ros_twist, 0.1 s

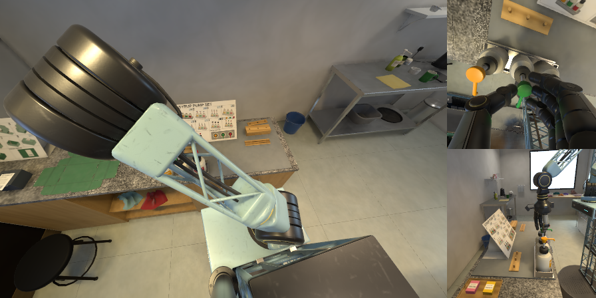R 537 330 250, -6 -6 -100, 12 -99 5, 27, tips 0 -19 176, 30 21 177, 0 30 180, -30 21 178. Base. Camera 10 185 940, 56 -15 -81, -26 -97 0

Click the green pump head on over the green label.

twist: {linear: {x: 0.003, y: -0.008, z: -0.018}, angular: {x: 0.00, y: 0.00, z: 0.00}}
gripper: {position: 0.012}
thumb: {thumb_x: 0.000, thumb_y: 0.000, thumb_z: 0.000}
index: {index_x: 0.000, index_y: 0.000, index_z: 0.000}
middle: {middle_x: 0.000, middle_y: 0.000, middle_z: 0.000}
ring: {ring_x: 0.000, ring_y: 0.000, ring_z: 0.000}
cmd_vel: {linear: {x: 0.000, y: 0.000}, angular: {z: 0.00}}
